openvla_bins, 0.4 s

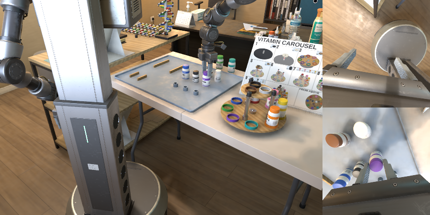R 242 -187 1408, 4 86 51, 44 45 -78, 38. L -480 106 1392, 7 81 58, 95 12 -28, 110. Base. Camera 1373, -3 -86 -51

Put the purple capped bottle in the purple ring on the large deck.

128 123 124 128 128 128 59 128 128 128 128 128 128 255 128 128 128
